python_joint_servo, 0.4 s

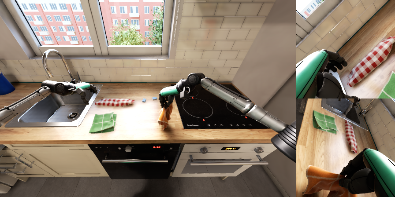R joints 60 39 -60 87 83 -61 -26, 535 -89 316, 2 5 -100, 46 89 5, 0, tips 14 39 125, 20 54 126, 3 52 126, -13 48 122, -27 49 109. L joints 50 58 -52 79 69 -38 1, 622 346 308, 23 -6 -97, -94 24 -24, 73, tips 15 -3 125, 21 -90 125, 4 -91 126, -13 -91 122, -28 -93 108. Torso joints 423. Base. Head 0 39. Camera 88 0 733, 77 0 -63, 0 -100 0
right.servo_j([1.041, 0.686, -1.053, 1.513, 1.445, -1.057, -0.454])
right.gripper.move(0.000)
right.move_thumb(0.014, 0.039, 0.125)
right.move_index(0.020, 0.054, 0.126)
right.move_middle(0.003, 0.052, 0.126)
right.move_ring(-0.013, 0.048, 0.122)
right.move_little(-0.027, 0.049, 0.109)
left.servo_j([0.879, 1.004, -0.904, 1.382, 1.208, -0.671, 0.011])
left.gripper.move(0.073)
left.move_thumb(0.015, -0.003, 0.125)
left.move_index(0.021, -0.090, 0.125)
left.move_middle(0.004, -0.091, 0.126)
left.move_ring(-0.013, -0.091, 0.122)
left.move_little(-0.028, -0.093, 0.108)
torso.move(0.423)
base.move(0.000, 0.000, 0.000)
head.move(0.001, 0.680)

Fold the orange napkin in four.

right.servo_j([1.043, 0.684, -1.056, 1.519, 1.404, -1.033, -0.390])
right.move_thumb(0.018, 0.066, 0.114)
right.move_index(0.020, 0.039, 0.120)
right.move_middle(0.004, 0.044, 0.122)
right.move_ring(-0.013, 0.047, 0.122)
left.gripper.move(0.072)
left.move_middle(0.004, -0.090, 0.126)
head.move(0.003, 0.681)
